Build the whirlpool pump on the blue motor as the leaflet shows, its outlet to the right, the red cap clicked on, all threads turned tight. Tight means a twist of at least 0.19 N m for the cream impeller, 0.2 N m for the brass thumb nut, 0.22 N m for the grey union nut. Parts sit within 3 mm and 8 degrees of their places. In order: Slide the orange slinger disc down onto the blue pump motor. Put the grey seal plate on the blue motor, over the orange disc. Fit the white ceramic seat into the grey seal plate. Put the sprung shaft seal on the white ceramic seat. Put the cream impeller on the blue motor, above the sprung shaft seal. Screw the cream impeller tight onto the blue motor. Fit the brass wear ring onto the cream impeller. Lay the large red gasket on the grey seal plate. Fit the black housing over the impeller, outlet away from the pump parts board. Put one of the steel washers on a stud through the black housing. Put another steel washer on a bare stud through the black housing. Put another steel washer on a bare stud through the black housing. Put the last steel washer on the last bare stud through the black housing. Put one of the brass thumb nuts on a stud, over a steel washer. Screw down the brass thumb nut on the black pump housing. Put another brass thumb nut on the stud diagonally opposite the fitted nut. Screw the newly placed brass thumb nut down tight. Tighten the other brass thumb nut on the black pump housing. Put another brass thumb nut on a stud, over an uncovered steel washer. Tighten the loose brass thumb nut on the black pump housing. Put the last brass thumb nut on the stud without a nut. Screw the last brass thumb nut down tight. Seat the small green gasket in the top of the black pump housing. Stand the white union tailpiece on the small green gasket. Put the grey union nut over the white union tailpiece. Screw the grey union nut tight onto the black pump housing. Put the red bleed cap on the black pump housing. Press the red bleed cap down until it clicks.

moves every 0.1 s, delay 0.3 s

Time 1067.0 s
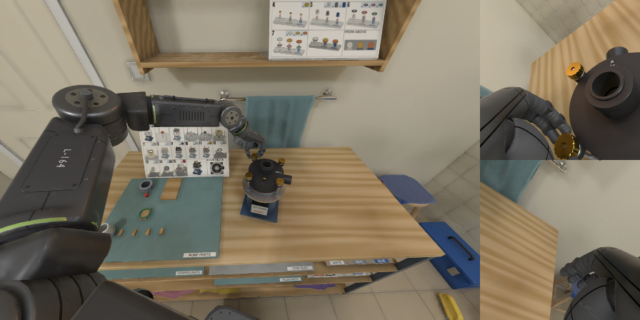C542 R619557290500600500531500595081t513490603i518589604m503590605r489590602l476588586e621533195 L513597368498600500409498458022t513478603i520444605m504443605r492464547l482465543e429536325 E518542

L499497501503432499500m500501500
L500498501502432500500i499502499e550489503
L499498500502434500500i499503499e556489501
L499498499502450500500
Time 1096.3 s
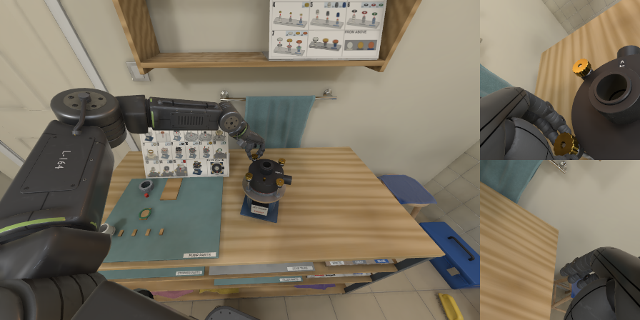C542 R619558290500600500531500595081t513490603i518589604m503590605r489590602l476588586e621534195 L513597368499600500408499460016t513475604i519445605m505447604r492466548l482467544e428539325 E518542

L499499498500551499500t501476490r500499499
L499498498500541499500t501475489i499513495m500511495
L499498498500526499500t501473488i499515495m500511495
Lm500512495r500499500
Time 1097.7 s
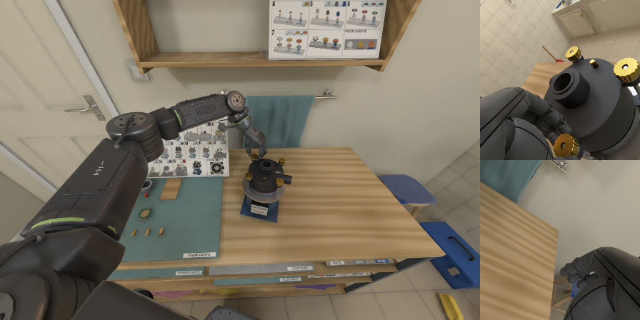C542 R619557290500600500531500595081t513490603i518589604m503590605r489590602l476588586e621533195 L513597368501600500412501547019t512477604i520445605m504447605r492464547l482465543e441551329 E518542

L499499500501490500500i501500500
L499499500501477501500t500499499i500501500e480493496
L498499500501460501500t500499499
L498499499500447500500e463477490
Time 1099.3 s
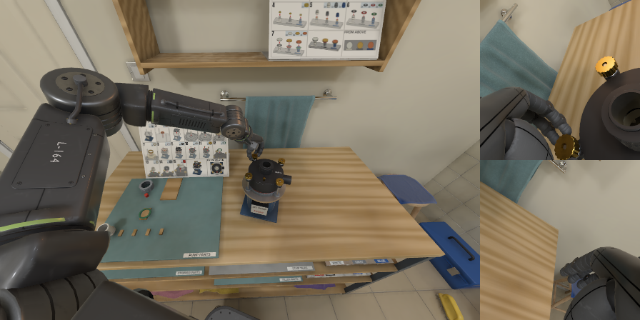C542 R619558290500600500531500595081t513490603i518589604m503590605r489590602l476588586e621534195 L513597368500600500432500427022t512478603i520444605m504444605r492464547l482465543e431529323 E518542

hold
Lt501497500i500503500m502503500r500502508l500502507
Lt501491498i499503499m501503499
Lt503477492i498510497m501510496r500501505l500501504
Lt503473489i498512496m500511495r500500498l501499498
L499500500500503500500t503473489i498512496m500511495r500500498l501499498
L499500500500514500500t503471487i498514495m500512494r500500498l501499498
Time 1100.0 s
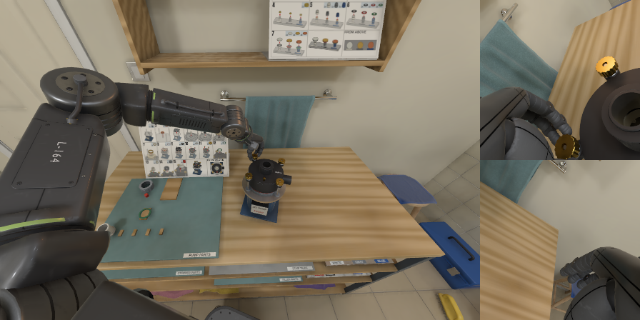C542 R619558290500600500531500595081t513490603i518589604m503590605r489590602l476588586e621534195 L513597368500600500432500427020t512477604i520445605m505445605r492466553l482467548e431529323 E518542

L499500500500526500500t504468485i497516494m499514494r500500498l500500498
L499499500500538500500t504467483i497517493m499515493
L499499499500545500500i498517494m499514494r500500498l500500498
L500499499500550500500t501469485i498517494m501512495r500500498
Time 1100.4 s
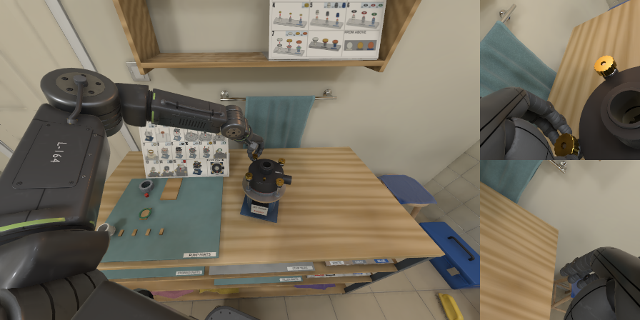C542 R619558290500600500531500595081t513490603i518589604m503590605r489590602l476588586e621534195 L513597368500600500430500429016t513475604i520446605m505447604r492466552l482466546e431529324 E518542

L500499499500552499500t499471486i499516494m501510495l500499499
L500499499500553499500t498473487i498515494r500499498l500499499
L500500498500553498500t497475489i498514495m501509496e526529510
L500500498500553498500t496477490i498513495m501508496l500499499
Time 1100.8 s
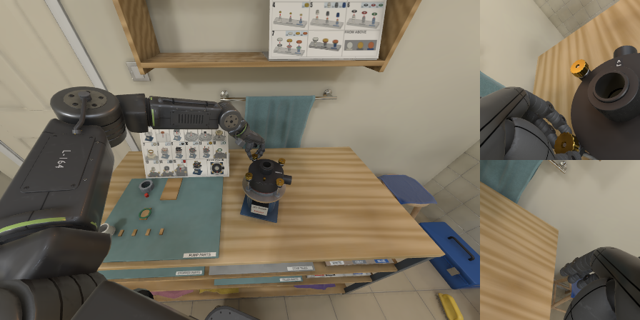C542 R619558290500600500531500595081t513490603i518589604m503590605r489590602l476588586e621534195 L513597368499600500407499464015t516474603i520445605m503448604r492466549l482466544e428538325 E518542

L500499497500548499500t495478491i498513496m501507497r500499499
L500499498500534499500i498512496
Lt494477490i498512496m501509496
L499499498500509500500
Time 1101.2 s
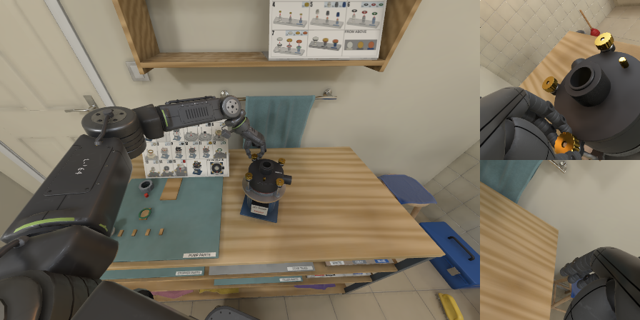C542 R619558290500600500531500595081t513490603i518589604m503590605r489590602l476588586e621534195 L513597368499600500402499518016t517474604i520445605m504447604r492465548l482465543e434548328 E518542

L499499499500499500500
Lt493477490m500509496
hold
hold
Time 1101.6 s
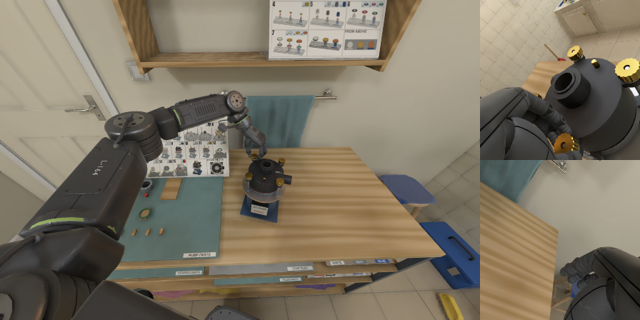C542 R619557290500600500531500595081t513490603i518589604m503590605r489590602l476588586e621533195 L513597368501600500411501545015t517474604i520446605m505447604r492464547l482465543e441550329 E518542

Lt492477490
Lt496483494i499509497m500507497
Lt497494498i500503499m500503499
Lt500501500i500499500m500499500
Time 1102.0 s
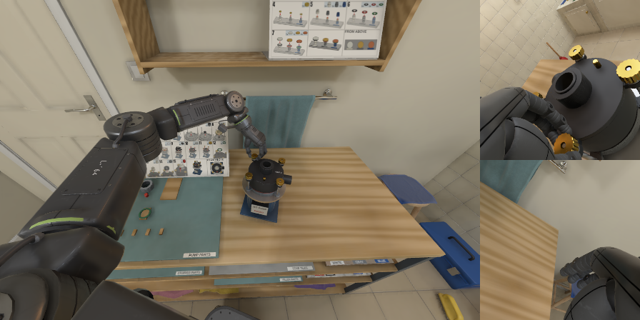C542 R619557290500600500531500595081t513490603i518589604m503590605r489590602l476588586e621533195 L513597368501600500410501543016t516474604i520446605m505447604r492464547l482465543e441550329 E518542

Lt500501500
Lt499501500i500498500m500498500
Lt499502500i500497500m500497500
Lm500497500
Li500499500m500498500
Li500501500m501500500
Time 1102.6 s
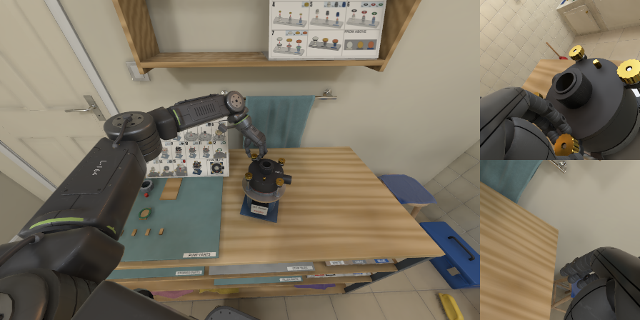C542 R619557290500600500531500595081t513490603i518589604m503590605r489590602l476588586e621534195 L513597368501600500410501543020t517477604i520444605m505445604r492464547l482465543e440550329 E518542

Lm500501500
L499500498500497500500
L499500499500486500500
L499499499500472500500
L499499500501457500500e467485492
L499499499501445500500t499501500i500499500m500499500r500500501l500501502
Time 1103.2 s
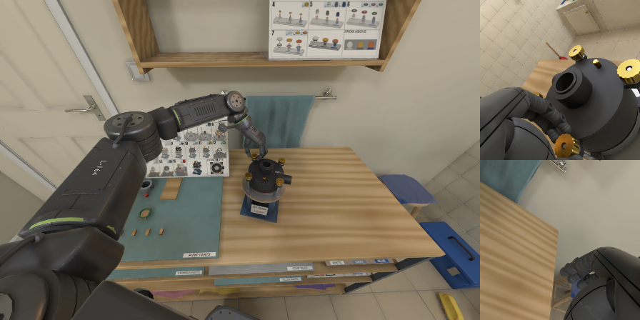C542 R619557290500600500531500595081t513490603i518589604m503590605r489590602l476588586e621533195 L513597368501600500410501543023t517478604i520443605m505443604r492464547l482465543e440550329 E518542

L499499499501439500500t497502500i500498500m500498500r500501503l500501503e475463489
L499498498500439499500l500501502
L500498498500455498500m500499501l501502503
Lm500499501r500502503l501501503
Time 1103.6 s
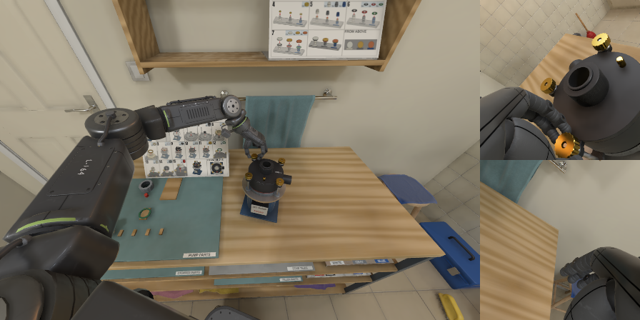C542 R619557290500600500531500595081t513490603i518589604m503590605r489590602l476588586e621534195 L513597368499600500400499507023t516479604i520443605m505443604r492464547l482465543e432547327 E518542

L499499499500489498500t499500501r500502503l500500502
L499499499r500502503l500500501
Lr500500502l500500501
hold
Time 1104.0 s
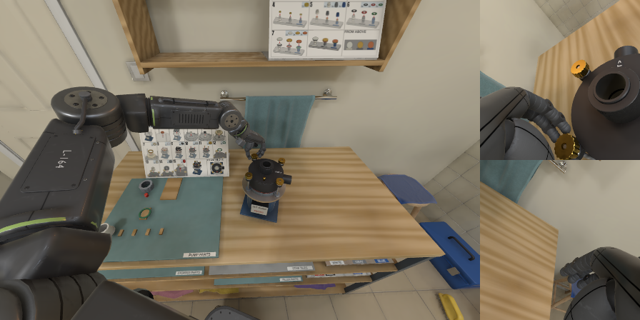C542 R619557290500600500531500595081t513490603i518589604m503590605r489590602l476588586e621533195 L513597368499600500411499455027t514480604i520441605m505441605r492465550l482467547e428536325 E518542

L499499499r500500501l500500501
Lr500500501l500500501
L498499499r500500501l500500501
L497500498500499500500r500499501l500500501
hold
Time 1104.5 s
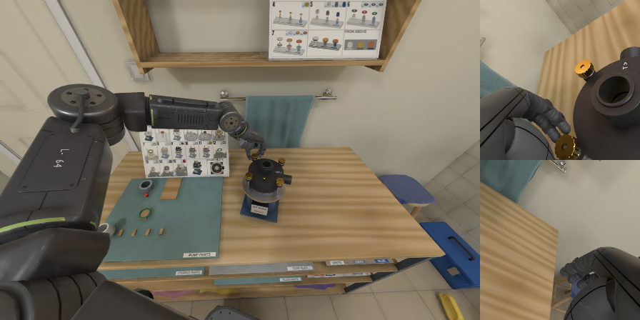C542 R619557290500600500531500595081t513490603i518589604m503590605r489590602l476588586e621533195 L514597368500600500412500453027t513480605i520441605m505441605r492467554l482467549e428535324 E518542

hold
hold
hold
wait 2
Lt500494500i499503501m500505500
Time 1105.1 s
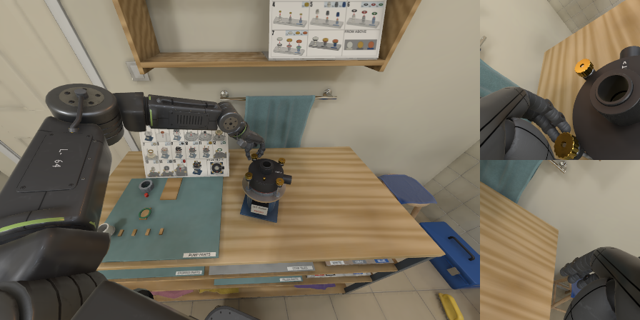C542 R619557290500600500531500595081t513490603i518589604m503590605r489590602l476588586e621534195 L513597368500600500412500452027t513480605i520441605m505441605r492466555l482467550e428535324 E518542

hold
Lt500494499i500504500m500505500
Lt500499500i500506500m501500500
Lt500491498i500505499m500504499
Lt502476491i498511496m500511495r500500498l501500499
Lt503470487i498513495m499514494l501500498
L498499499i498513495r500500497
Lt502472488i498514495m499514494l500500498
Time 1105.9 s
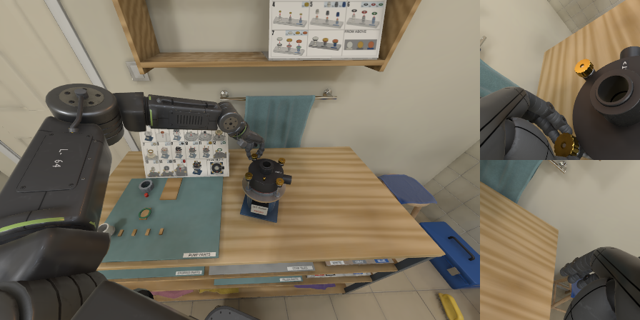C542 R619557290500600500531500595081t513490603i518589604m503590605r489590602l476588586e621533195 L513597368500600500412500452019t513476605i520445606m505445606r492466555l482467550e428535324 E518542

Lr499500498l500500498
L499499499500505500500r499500498
L499499499500513500500t502471487i498515495m500515493r500500498l500500498
L499499500500519500500t502473488i498514495m500514494r500500498
L499499500500519500500
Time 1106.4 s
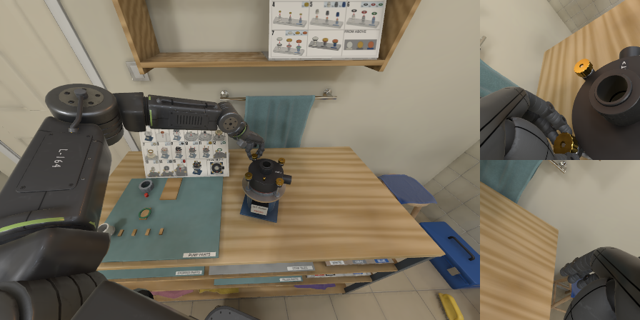C542 R619557290500600500531500595081t513490603i518589604m503590605r489590602l476588586e621533195 L513597368500600500412500452016t514474604i520445605m504445605r492466552l482467547e428535324 E518542

L499499499500516500500t500474489m500513495r500499498l500499498
L499499499500513499500
L499499499500512499500t498471487i498515495m500513494
L499499498500512499500t498468485i498517494m500514493r500499499l500499499
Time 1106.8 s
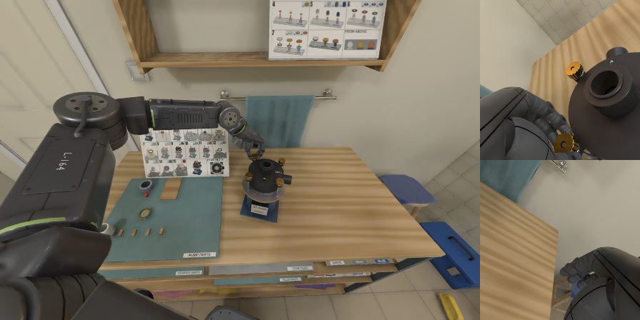C542 R619557290500600500531500595081t513490603i518589604m503590605r489590602l476588586e621533195 L513597368499600500405499467016t516474604i520445605m504447605r492466549l482467545e428539325 E518542

L499499498500512500500t498466482i498518493m500515492
L499499498500512500500t497467483e506506503
L499499498500511500500t496468484m501514493r499499499
L499499498500509500500
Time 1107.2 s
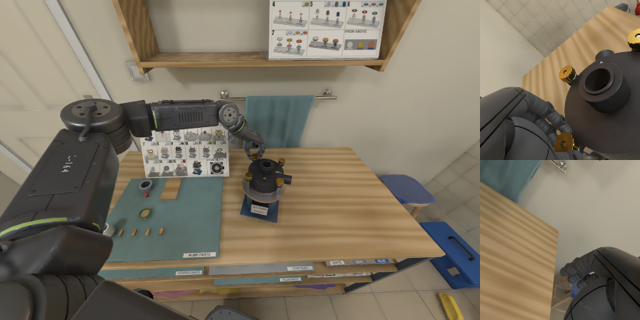C542 R619557290500600500531500595081t513490603i518589604m503590605r489590602l476588586e621533195 L513597368500600500402500480015t517474605i520445605m504448605r492465548l482465543e428542325 E518542

L500499499500507500500t498470486i496517494m502513494
L500498499500505500500t499472487
L500498498501504500500t498473487i495516494m501512494
L500499498500504500500t498474488i495515494
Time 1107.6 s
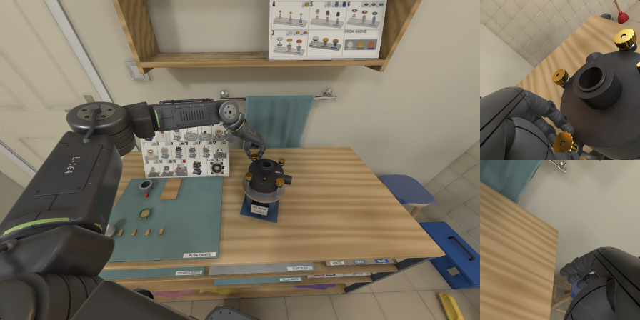C542 R619557290500600500531500595081t513490603i518589604m503590605r489590602l476588586e621534195 L513597368500600500400500491014t514473604i522446605m503447605r491464547l482465543e429544326 E518542

L500499498500505500500t498475489i496515495m501511495
L500499498500508500500
L500499498500510500500t498474489
L500499498500511500500
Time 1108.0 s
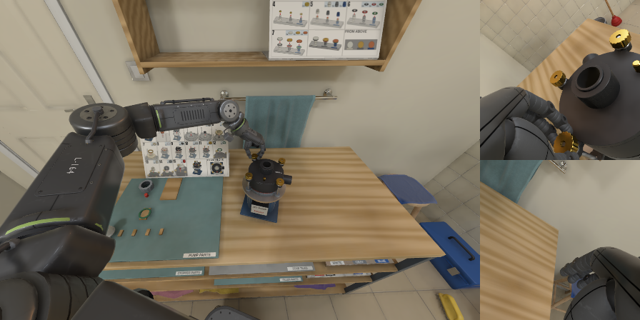C542 R619557290500600500531500595081t513490603i518589604m503590605r489590602l476588586e621534195 L513597368500600500400500495015t514473604i521445605m504447605r491464547l482465543e429545326 E518542

L499499498500510500500
hold
Lt497475489m500510495
hold
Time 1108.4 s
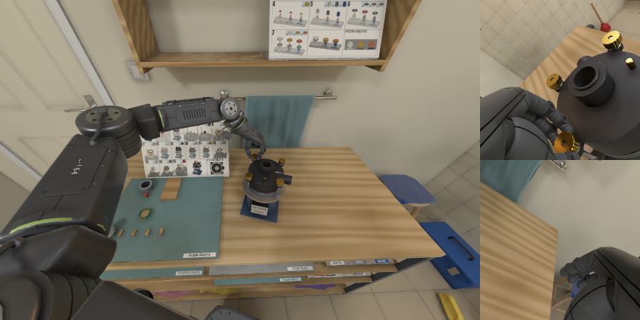C542 R619557290500600500531500595081t513490603i518589604m503590605r489590602l476588586e621534195 L513597368500600500400500505015t514473604i522445605m505448605r491464547l482465543e431546327 E518542

hold
L500499497i496517494
Lt497474488m501511495
L499499499500500500500
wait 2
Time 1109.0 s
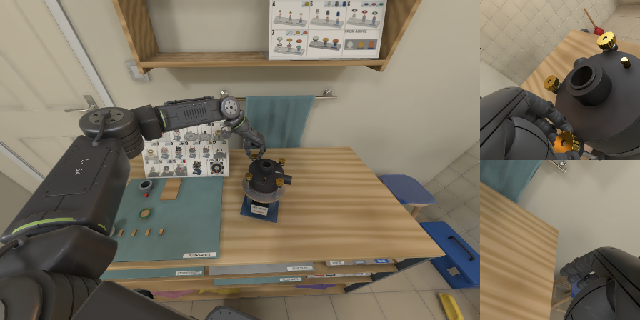C542 R619557290500600500531500595081t513490603i518589604m503590605r489590602l476588586e621534195 L513597368500600500400500509015t515473604i521444606m505448604r491464547l482465543e432547327 E518542

hold
Lt496473488m500510496
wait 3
Lt497481493i497513496m500507497
Lt499494498i499504499m500502499
Lt500501500i500499500m500499500
Lt500501500i500499500m501498500
Lt499502500i500498500m501498500
Lt499502500i500498500m500497500
Lt499506500i500496500m500495500r500500501l500500501
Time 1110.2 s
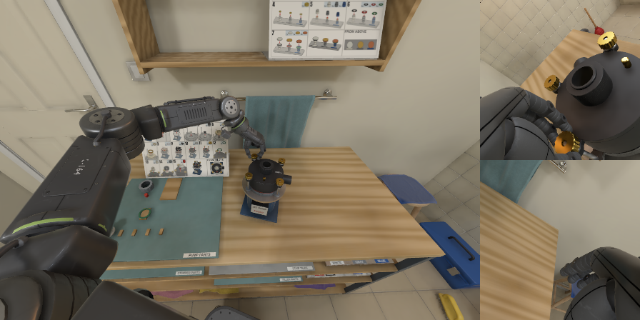C542 R619557290500600500531500595081t513490603i518589604m503590605r489590602l476588586e621534195 L513597368500600500400500508018t516475605i521443606m504447605r491464547l482465543e432547327 E518542

Lt498505500i499497500m500494500r500500503l500502502
Li499500500r500501503l501502505
Lt498501500m500499500r500502505l500501503
Lr500500503l500500502
Lr500499503l500500501
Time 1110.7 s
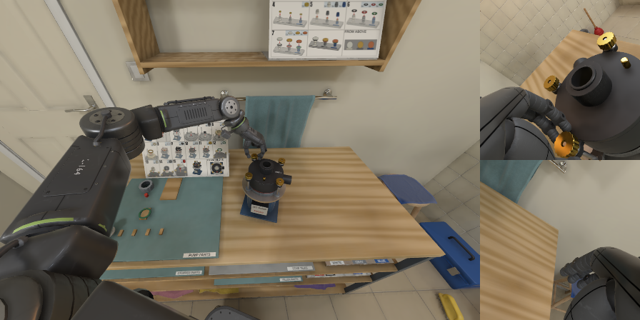C542 R619557290500600500531500595081t513490603i518589604m503590605r489590602l476588586e621534195 L513597368500600500400500509027t514480605i521439606m505441605r491464548l481465544e432547327 E518542

L499499499500497500500r500500502l501500501
L499499497500486500500r500500502l501500501
L499499496500471500500l500500501
L499499495501457500500r500500501l500500501e486471492
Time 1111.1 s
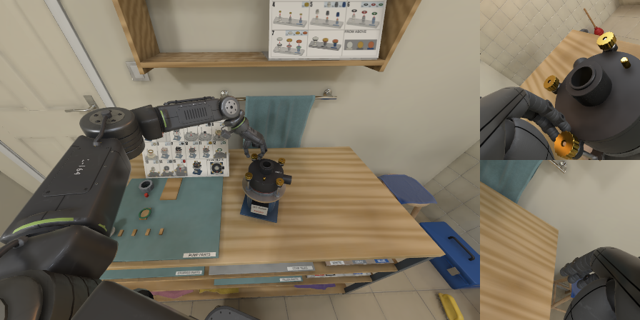C542 R619557290500600500531500595081t513490603i518589604m503590605r489590602l476588586e621534195 L513597368500600500400500509028t513481605i520440606m505440605r491465552l481466547e432547327 E518542

L499498496501451500500l500500501
L500498496501462499500r500501501
L500498497500477498500l501500501
hold
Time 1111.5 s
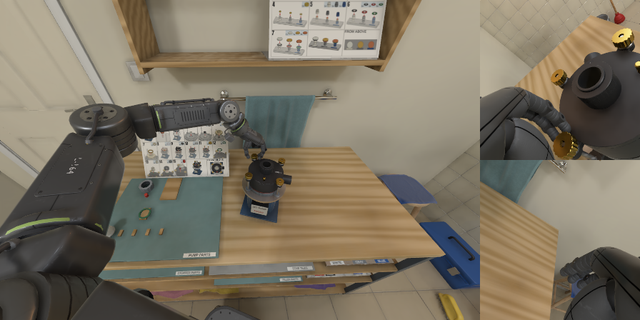C542 R619557290500600500531500595081t513490603i518589604m503590605r489590602l476588586e621534195 L513597368499600500401499485028t513481605i520440606m505440605r491465554l482467548e429544326 E518542

hold
hold
hold
hold
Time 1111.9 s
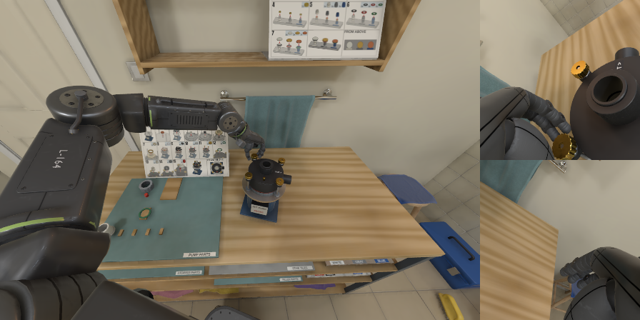C542 R619557290500600500531500595081t513490603i518589604m503590605r489590602l476588586e621533195 L513597367500600500411500454028t513481605i520440606m505440605r491466555l482467549e427536324 E518542

L499499499
Lt500499500i500502499
L499499500t500495500i500507499m500504500
L499499501
L499500501t500495500m501505500
Lt500495500i499499500m501505500
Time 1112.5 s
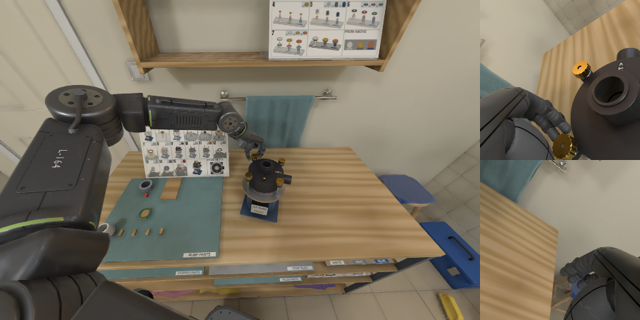C542 R619557290500600500531500595081t513490603i518589604m503590605r489590602l476588586e621533195 L513597367500600500412500453028t513481605i520441606m505440605r491466555l482467550e427536324 E518542

L498500500500506500500t500500499m500502500
L498500500500514500500t501485495i498508498m499506497r500500499
L498500500500519500500t503472488i498515495m499513494r500500497l500500498
L499500500500518500500
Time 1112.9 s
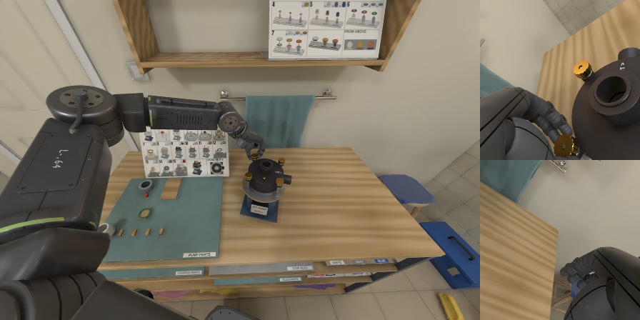C542 R619557290500600500531500595081t513490603i518589604m503590605r489590602l476588586e621533195 L513597368500600500411500453020t513477605i521445605m506444605r491466555l482467550e427536324 E518542

L499499500500515500500t501472488i498515495
L499499500500513500500t500470486i498517494m500513494r500500498l501500498
L499499499500512500500t499468484m500514493r500500498
L499499499500512499500t499465481i497520492m500515492r500500498l501500498
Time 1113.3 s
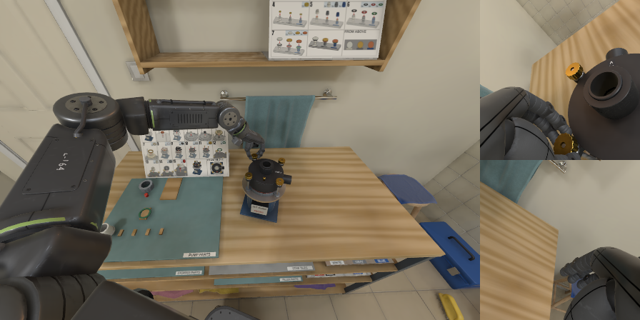C542 R619557290500600500531500595081t513490603i518589604m503590605r489590602l476588586e621533195 L513597368500600500405500467016t516474604i520446605m505446605r491466553l482467548e427540325 E518542

L499499499500512499500r500500498l500500498
L499499499500512500500t497466482r500500498
L499499499500511500500r500499498l500500498
L499499499500509500500
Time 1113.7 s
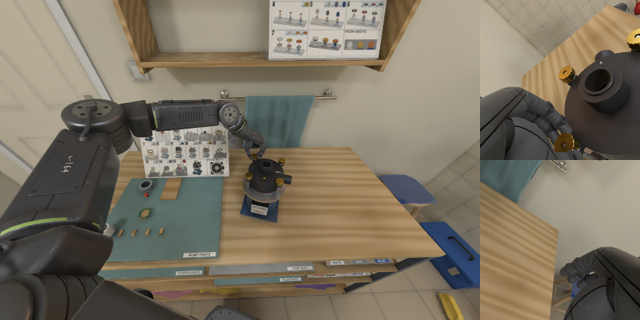C542 R619557290500600500531500595081t513490603i518589604m503590605r489590602l476588586e621533195 L513597368500600500402500480015t518474604i520445605m506446604r492466551l483467546e428543326 E518542

L499499499500507500500
L499499498500505500500t494466482m499514494r500499498l500499499
L499499498500505500500e504499501
Lt492466482
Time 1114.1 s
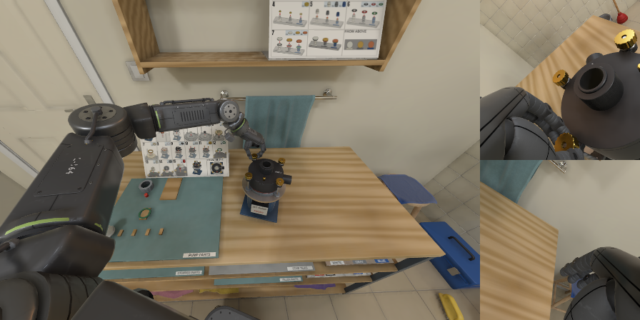C542 R619557290500600500531500595081t513490603i518589604m503590605r489590602l476588586e621533195 L513597368500600500400500491015t519473604i517445605m506447604r492466549l482467544e429545326 E518542

L499499499501505500500
hold
L499499499500505500500t491466481m499514493r500499500l500499500
L499499499500505500500
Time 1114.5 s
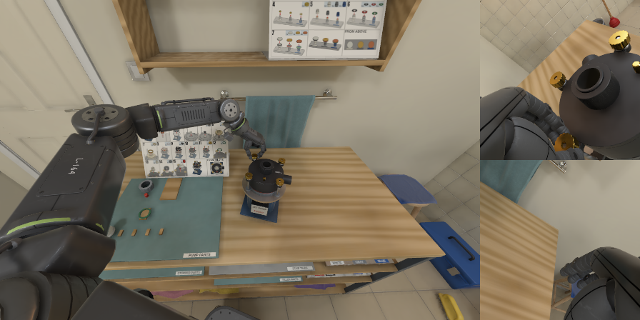C542 R619558290500600500531500595081t513490603i518589604m503590605r489590602l476588586e621534195 L513597368500600500400500496015t519473604i517445605m505447604r492465547l482466543e430545326 E518542

L499499499500505500500
L499499499500504500500t491466482
L499499500500506500500
L499499500500508500500
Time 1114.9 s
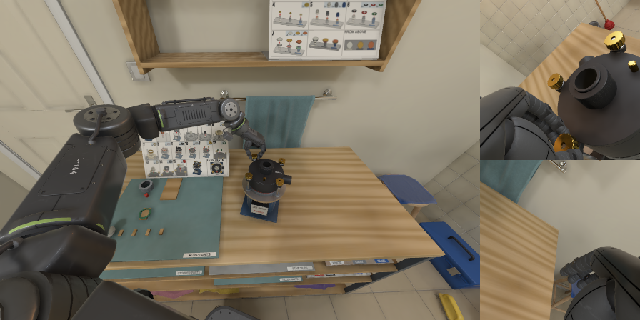C542 R619558290500600500531500595081t513490603i518589604m503590605r489590602l476588586e621534195 L513597368500600500400500500015t518473604i517445605m504447604r492464547l482465543e431546327 E518542

L499499500500508500500
L500499499500506500500
Lt500468483
Lt501469484
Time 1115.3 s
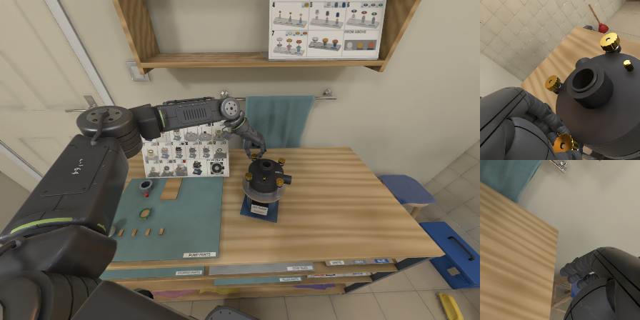C542 R619558290500600500531500595081t513490603i518589604m503590605r489590602l476588586e621534195 L513597368500600500400500506016t515474604i517445605m504447604r492464547l482465543e431547327 E518542

hold
hold
L499499499t500478491i500516494m500509496
Lt500493498i501504499m500503499
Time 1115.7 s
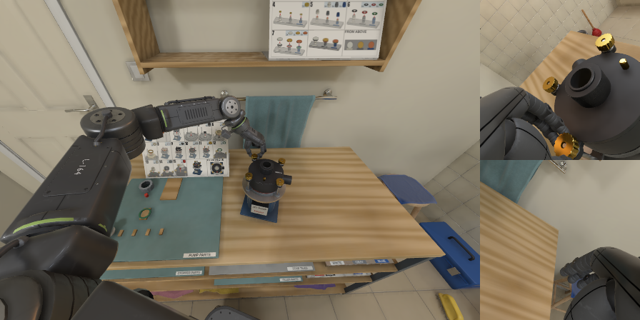C542 R619558290500600500531500595081t513490603i518589604m503590605r489590602l476588586e621534195 L513597368500600500401500510015t507473603i517445605m504447604r492464547l482465543e432547327 E518542

Lt500501500i500499500m500499500
Lt500501500i499498500m500498500
Lt499501500i499498500m500498500
Lt499501500i499498500m500498500
Lt500506500i500495500m500495500r500500501l500500501
Lt503506500i502496500m501493500l500502502
Lt504505500i503498500m501495500r500502505l501502505
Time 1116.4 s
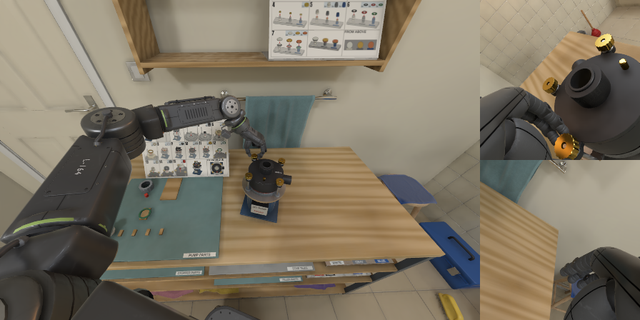C542 R619558290500600500531500595081t513490603i518589604m503590605r489590602l476588586e621534195 L513597368500600500401500511020t507476604i517442605m504445605r492464547l482465543e432547327 E518542

Lt504501501i502501500m501499501r500501503l500501503
Li501502500r500503504l500500502
Lt502499500r500502503l500500501
L499499499500497499500i501501500r500501503
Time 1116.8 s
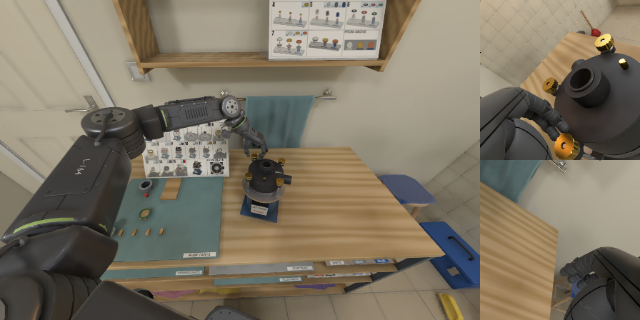C542 R619558290500600500531500595081t513490603i518589604m503590605r489590602l476588586e621534195 L513597368500600500401500511031t510482604i519438605m505439605r492465550l482467546e432547327 E518542

L499500499500485500500r500499503l501501503
L498500499501471500500r500499501l500500501
L498500498501458500500r500499501l500500501e485473492
L498499497501455499500l500500501
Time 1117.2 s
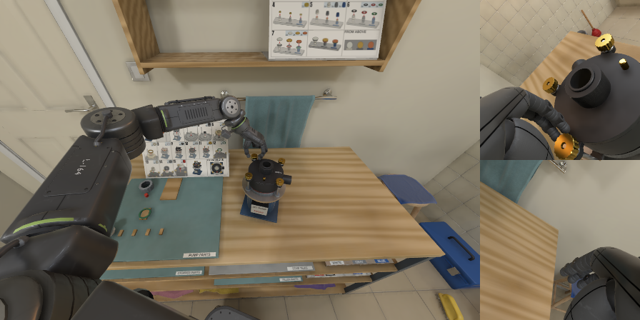C542 R619558290500600500531500595081t513490603i518589604m503590605r489590602l476588586e621534195 L513597368500600500400500510028t512481604i520440605m505440605r492467554l482467548e432547327 E518542

L499498497500466498500
L499498498500480498500
hold
hold
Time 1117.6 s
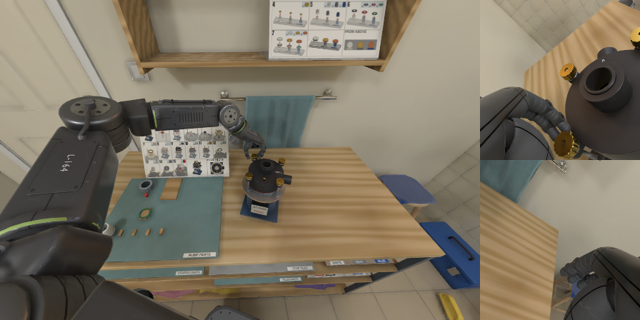C542 R619557290500600500531500595081t513490603i518589604m503590605r489590602l476588586e621534195 L513597368499600501405499469028t512481604i520440605m505440605r492466555l482467549e428541325 E518542

L499500499
hold
hold
Lt500498500i500504500m500504500
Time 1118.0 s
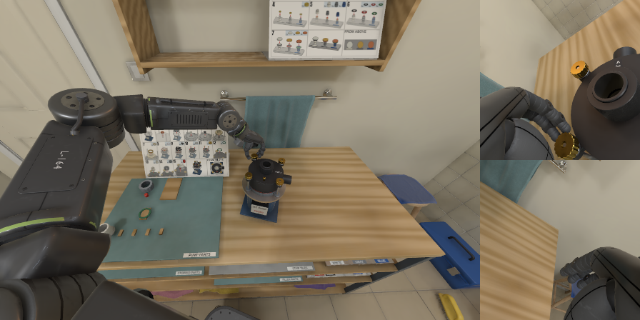C542 R619557290500600500531500595081t513490603i518589604m503590605r489590602l476588586e621533195 L513597368500600501409500458028t512481604i520440605m505440605r492466555l482467550e427537324 E518542

Lt500496500i500505500m500505500
Li500505500m500506500
Lt500496501m500506500
Lt500497500i500500499m500500499
Lt500496500
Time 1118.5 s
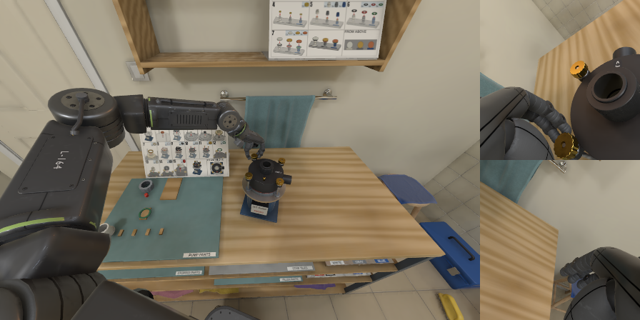C542 R619557290500600500531500595081t513490603i518589604m503590605r489590602l476588586e621534195 L513597368500600501409500459023t512479604i520443606m505443606r492466555l482467550e427537324 E518542

Lt501492498i499506499m500507498
Lt502478492i498514497m499515495r500500498l500500498
Lt504470485i497519493m499520491l501500498
Lt503474488i497516494m499517492r500500497
